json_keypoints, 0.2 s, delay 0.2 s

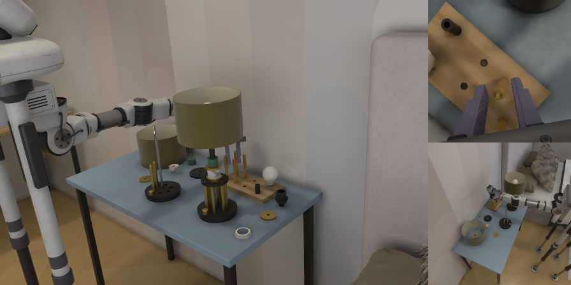R 893 -136 121, -19 -26 -95, -78 63 -1, 30. Base. Camera -259 -1215 802, 65 67 -35, 69 -72 -8
{"arm": {"points": [915.7, -105.4, 234.8, 911.9, -151.6, 121.4, 873.3, -120.4, 120.8]}, "base": [0.0, 0.0, 0.000]}

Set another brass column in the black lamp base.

{"arm": {"points": [915.7, -105.3, 234.7, 900.5, -142.2, 121.1, 884.9, -129.6, 120.8]}, "base": [-0.1, 0.2, 0.000]}
